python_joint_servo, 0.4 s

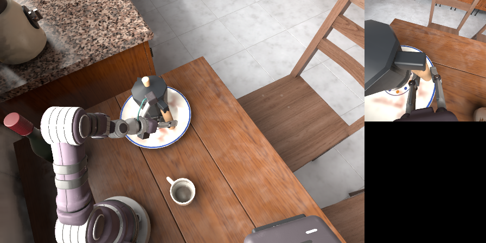R joints -11 38 5 125 37 -14 26, 318 -45 87, 59 -40 -71, -30 -92 26, 24. Camera 36 -207 713, 42 17 -89, 29 -96 -5
arm.servo_j([-0.197, 0.666, 0.092, 2.190, 0.639, -0.252, 0.452])
arm.gripper.move(0.024)

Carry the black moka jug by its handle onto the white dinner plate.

arm.servo_j([-0.257, 0.794, 0.113, 2.112, 0.687, -0.266, 0.533])
arm.gripper.move(0.000)
